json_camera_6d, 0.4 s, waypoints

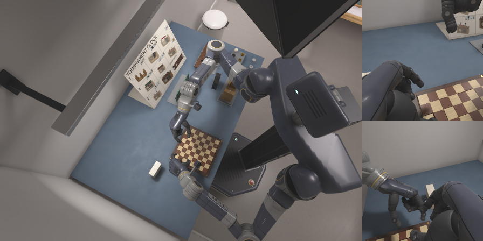R 14 84 1030, 32 78 53, -85 49 -20, 20, tips 15 23 124, 15 71 126, 6 43 74, -10 40 66, -21 39 60. L 2 195 1114, 23 -20 95, 90 41 -13, 39, tips 15 -10 124, 15 -83 126, 6 -44 74, -10 -41 66, -22 -39 59. Base. Camera 1208, 2 -34 -94
{"right": {"position": [0.014, 0.084, 1.030], "rotation": [0.415, 0.390, -0.822, -0.851, 0.485, -0.200], "gripper": 0.020, "thumb": [0.015, 0.023, 0.124], "index": [0.015, 0.071, 0.126], "middle": [0.006, 0.043, 0.074], "ring": [-0.010, 0.040, 0.066], "little": [-0.021, 0.039, 0.060]}, "left": {"position": [0.002, 0.195, 1.114], "rotation": [0.365, -0.889, -0.276, 0.902, 0.411, -0.133], "gripper": 0.039, "thumb": [0.015, -0.010, 0.124], "index": [0.015, -0.083, 0.126], "middle": [0.006, -0.044, 0.074], "ring": [-0.010, -0.041, 0.066], "little": [-0.022, -0.039, 0.059]}, "base": [0.000, 0.000, 0.000]}

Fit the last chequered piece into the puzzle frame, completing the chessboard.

{"right": {"position": [0.014, 0.084, 1.030], "rotation": [0.416, 0.391, -0.821, -0.851, 0.485, -0.200], "gripper": 0.020, "thumb": [0.016, 0.023, 0.124], "index": [0.015, 0.072, 0.125], "middle": [0.006, 0.044, 0.075], "ring": [-0.010, 0.040, 0.065], "little": [-0.021, 0.039, 0.060]}, "left": {"position": [0.050, 0.210, 1.051], "rotation": [0.363, -0.891, -0.272, 0.901, 0.410, -0.140], "gripper": 0.039, "thumb": [0.015, -0.010, 0.124], "index": [0.015, -0.083, 0.126], "middle": [0.006, -0.044, 0.073], "ring": [-0.010, -0.041, 0.066], "little": [-0.021, -0.039, 0.058]}, "base": [0.000, 0.000, 0.000]}
